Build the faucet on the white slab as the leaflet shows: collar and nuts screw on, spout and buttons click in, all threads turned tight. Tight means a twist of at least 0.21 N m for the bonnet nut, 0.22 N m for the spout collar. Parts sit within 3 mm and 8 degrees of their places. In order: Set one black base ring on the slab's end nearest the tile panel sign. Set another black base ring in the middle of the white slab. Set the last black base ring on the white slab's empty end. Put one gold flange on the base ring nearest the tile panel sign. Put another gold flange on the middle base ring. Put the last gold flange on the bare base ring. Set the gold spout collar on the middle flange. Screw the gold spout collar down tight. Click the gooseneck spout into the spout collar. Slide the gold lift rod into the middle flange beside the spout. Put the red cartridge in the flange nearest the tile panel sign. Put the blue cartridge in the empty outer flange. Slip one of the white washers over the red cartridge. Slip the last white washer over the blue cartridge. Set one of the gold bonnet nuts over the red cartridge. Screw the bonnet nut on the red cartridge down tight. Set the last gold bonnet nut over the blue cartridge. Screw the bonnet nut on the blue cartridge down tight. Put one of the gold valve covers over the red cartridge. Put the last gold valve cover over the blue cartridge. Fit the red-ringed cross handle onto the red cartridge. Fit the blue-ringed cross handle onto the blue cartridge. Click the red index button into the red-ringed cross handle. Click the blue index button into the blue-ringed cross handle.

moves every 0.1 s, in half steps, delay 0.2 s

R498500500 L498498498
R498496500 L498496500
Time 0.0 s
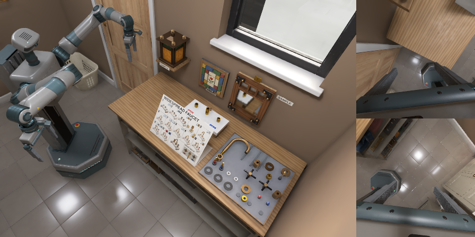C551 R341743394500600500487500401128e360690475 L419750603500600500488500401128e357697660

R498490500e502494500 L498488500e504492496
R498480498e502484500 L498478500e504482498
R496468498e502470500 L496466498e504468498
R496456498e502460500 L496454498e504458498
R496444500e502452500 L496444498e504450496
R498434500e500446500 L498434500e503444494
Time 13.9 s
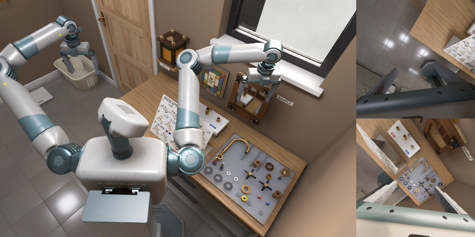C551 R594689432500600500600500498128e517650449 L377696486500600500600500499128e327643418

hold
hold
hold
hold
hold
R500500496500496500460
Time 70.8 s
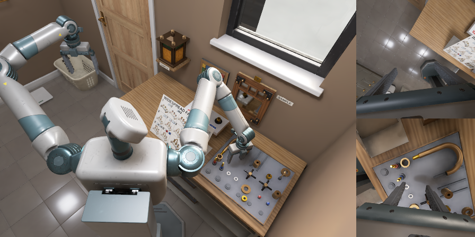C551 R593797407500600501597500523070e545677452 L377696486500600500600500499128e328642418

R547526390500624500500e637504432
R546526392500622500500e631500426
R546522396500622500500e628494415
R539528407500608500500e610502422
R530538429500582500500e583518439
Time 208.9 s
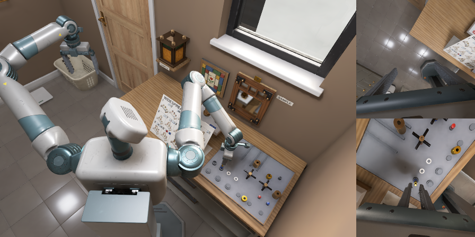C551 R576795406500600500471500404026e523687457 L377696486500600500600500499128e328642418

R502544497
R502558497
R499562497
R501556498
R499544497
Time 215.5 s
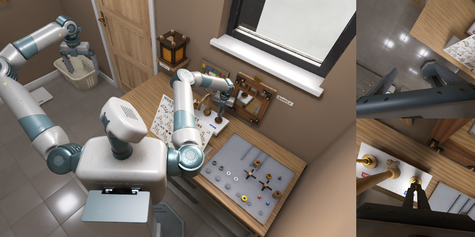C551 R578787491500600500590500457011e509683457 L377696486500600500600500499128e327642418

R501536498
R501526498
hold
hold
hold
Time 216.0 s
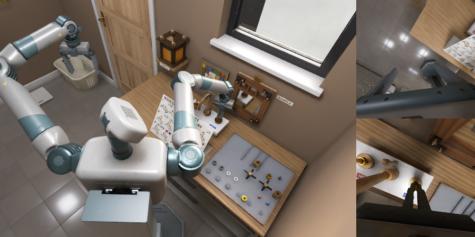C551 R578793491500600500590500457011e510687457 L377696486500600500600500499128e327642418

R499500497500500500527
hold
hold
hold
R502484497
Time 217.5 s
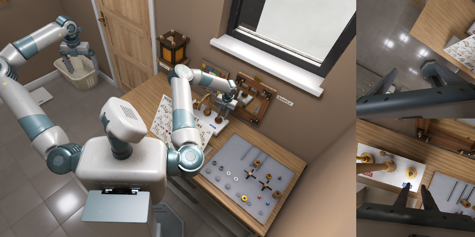C551 R579781478500600501582500443038e506676456 L377696486500600500600500499128e327642418

R514544353497552501500
R514544353498552499500
R514544353500552500500
R514544353500552500500
R514544353500550500500e568534505
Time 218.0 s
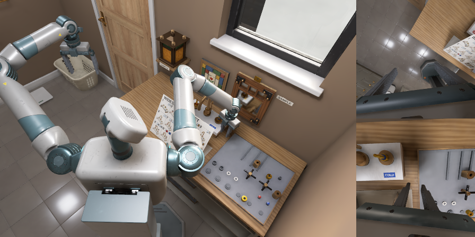C551 R582789450500600500557500418038e510677456 L377696486500600500600500499128e327642418

R514544353497550501500
R513544355497550501500
R514542353497552501500
R513538355500552500500
R511540373500546500500
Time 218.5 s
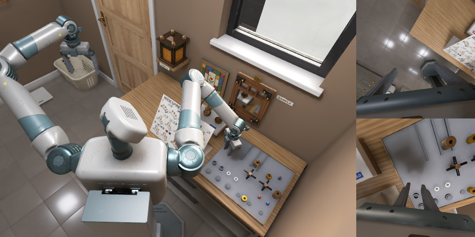C551 R584798421500600500526500403038e524684457 L377696486500600500600500499128e327642418

R509548402500534500500
R504552437500522500500
R502544466
R500530486
hold
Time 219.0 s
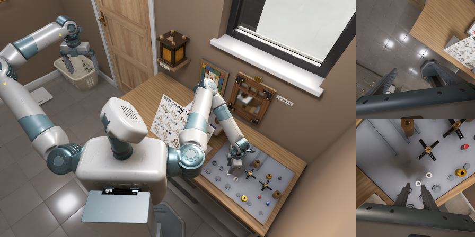C551 R586808399500600501498501400038e541697455 L378696486500600500600500499128e327642418

R499506497
hold
hold
hold
hold
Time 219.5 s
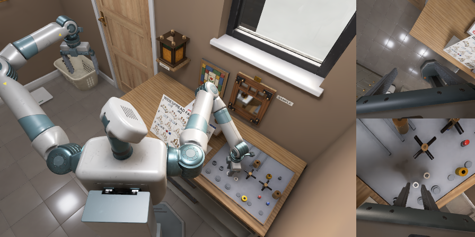C551 R586812397500600500496500400038e542701454 L377696486500600500600500499128e327642418

hold
R498500499
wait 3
R498510499
R498522499
R499528497
R501528498
hold
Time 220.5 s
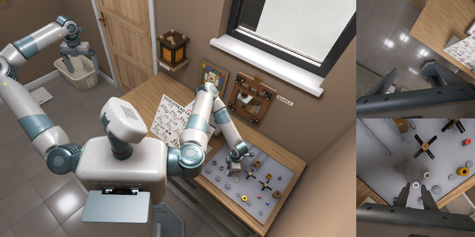C551 R585813397500600500496500400038e542702454 L377696486500600500600500499128e327642418

R501510498
hold
hold
hold
R499500497500500500462
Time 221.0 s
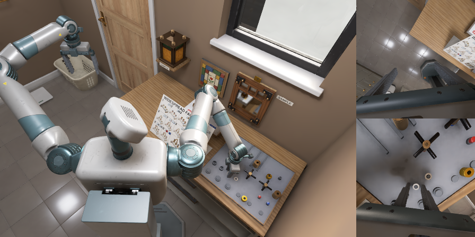C551 R585817397500600500496500400038e542705454 L377696486500600500600500499128e327642418

hold
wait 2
R500494500500498500500
R499468502500494500500
R496438510500484500500
R489412529500454500500
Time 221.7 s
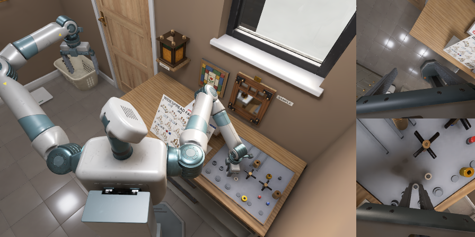C551 R585817397500600500496500400022e541705454 L377696486500600500600500499128e328642418

R482400548500422500500
R476392565500396500500
R473388573500384500500e383426514
R471386576500380500500e385420506
R471386576500380500500
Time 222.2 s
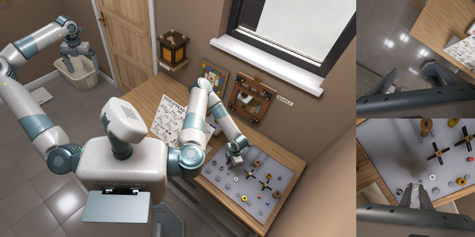C551 R583802404500600500530500405022e531695456 L378696486500600500600500499128e328642418

R472386575500380500500
R472384575500380500500
R472384575500380500500e407416480
R472386575499380502500
R473388577499380502500
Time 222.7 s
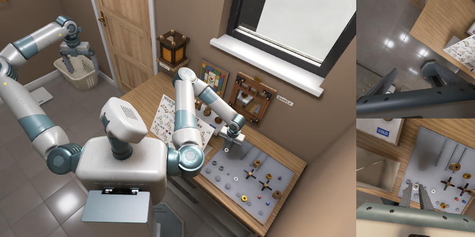C551 R577777421500600500593500464022e506676456 L377696486500600500600500499128e328642418

R473392577500380500500
R473412577500380500500e436438470
R473436573500380500500
R473456573500378500500
R475468574502378501500
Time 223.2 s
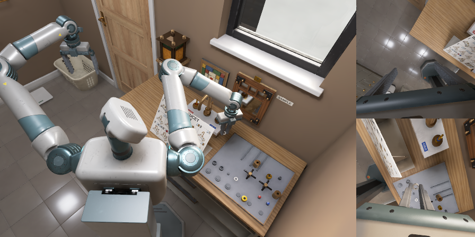C551 R572758435500600500593500536022e494664451 L377696486500600500600500499128e328642418

R474474576502378501500e470478484
R474476576502380501500e475476484
R474478576500380500500e479478485
R475478574500380500500
R472478575500380500500e491470485
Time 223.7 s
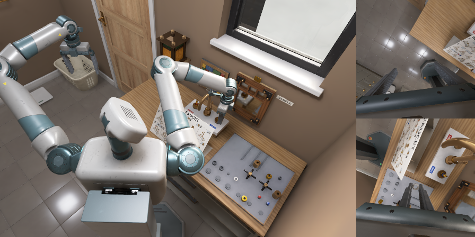C551 R567751450500600500536500593022e486658448 L377696486500600500600500499128e328642418

R472476575502380501500e503452480
R474476576502380501500e509448482
R474476576502380501500e511460486
R475476574502378501500e512472491
R474476576502378501500e510480495
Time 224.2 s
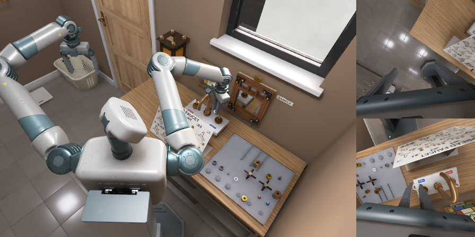C551 R561746465500600499456501590022e484650444 L377696486500600500600500499128e328642418

R474478576502378501500e514482497
R474476576502380501500e518484497
R472478575500380500500e522486499
R472480575500380500500
R474482576502380501500
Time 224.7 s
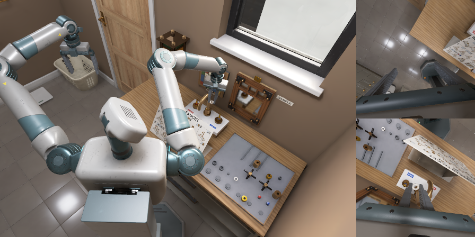C551 R556742480500600500404500528022e486645442 L377696486500600500600500499128e327642418

R474486576502380501500
R475492574502380501500e529508514
R475496574502378501500e530514516
R475504574502378501500e533520518
R473514573502378501500e541520521
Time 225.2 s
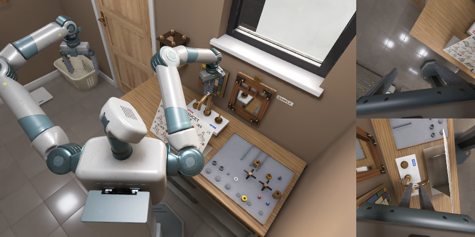C551 R551739496500600500414500449022e490643442 L377696486500600500600500499128e327642418

R473536573500380500500
R472560575502380501500e542556535
R474590576502380501500e532592546
R474612576502382501500e531610548
R477628568502390501500e534620547
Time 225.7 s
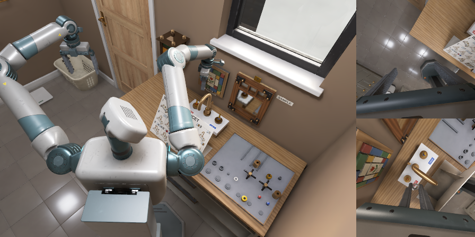C551 R545743511501600499480499402022e497647446 L377696486500600500600500499128e327642418

R479636560502404501500
R486642538502432501500e529620532
R493638519e517618525
R500600504
R501556498
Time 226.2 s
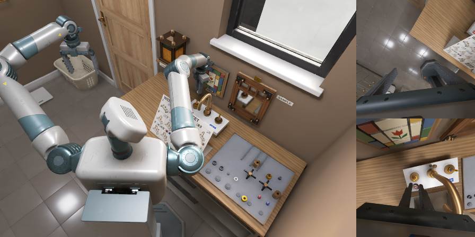C551 R541767524500600499549499413022e503668454 L377696486500600500600500499128e327642418

hold
R500504496
hold
hold
hold
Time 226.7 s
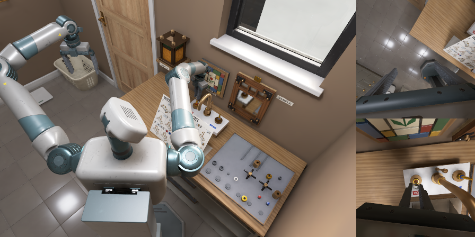C551 R540780525500600500554500416022e504678456 L377696486500600500600500499128e327643418

hold
R503498495
hold
hold
R502498497
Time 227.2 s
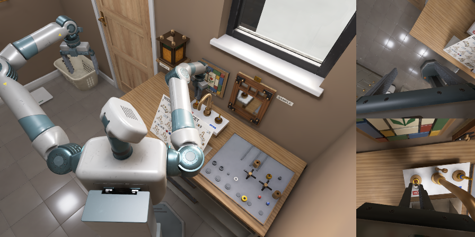C551 R541780525500600500554500416022e503678456 L377696486500600500600500499128e327643418

hold
hold
R502510497
R502520497
R502520497
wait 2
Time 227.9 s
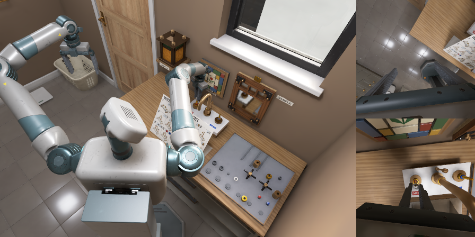C551 R541782525500600500554500416022e504679456 L377696486500600500600500499128e327643418

hold
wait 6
R502508497
R500518496
R500526496
R502528497500502500500
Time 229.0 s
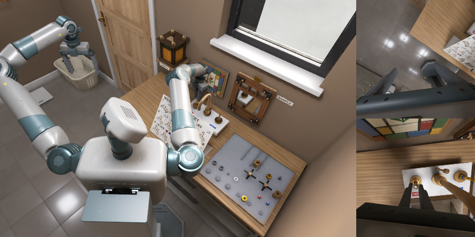C551 R541784525500600500554500416022e504680456 L377696486500600500600500499128e327643418

R502522497500516500500
R502516497500532500500
R501510498500546500500
R501508498500548500500
R501506498500536500500e499530502
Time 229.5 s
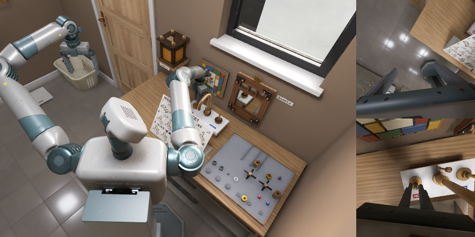C551 R541789525500600500546500411022e504684457 L377696486500600500600500499128e327643418

hold
hold
hold
R500498496502502501500
hold
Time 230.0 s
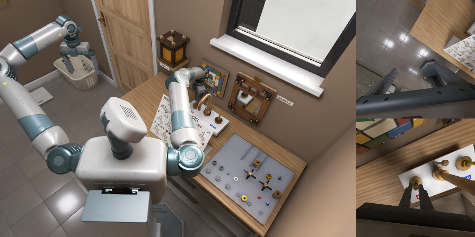C551 R541790525500600499528499404022e503687457 L377696486500600500600500499128e327642418

hold
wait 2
R501510498
R502522497
R502532497
R502530497
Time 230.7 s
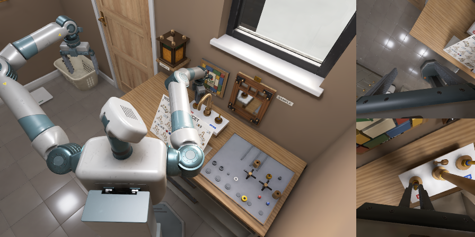C551 R540790525500600500527500404022e503686457 L377696486500600500600500499128e327642418

R502520497
R502510497
hold
hold
hold
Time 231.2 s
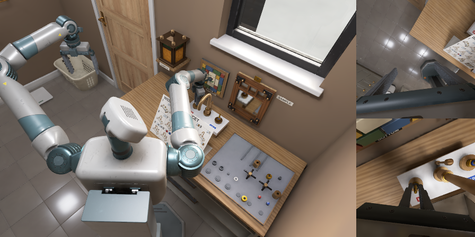C551 R541795525500600500527500404022e504690457 L377696486500600500600500499128e327642418

hold
R502502497500500500516
hold
hold
hold
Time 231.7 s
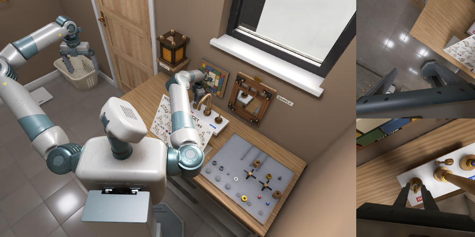C551 R541796525500600500527500404038e504690457 L377696486500600500600500499128e327642418

R501478498
R501444498
R501398498
R502352497
R506330483500516500500
R514332462500546500500
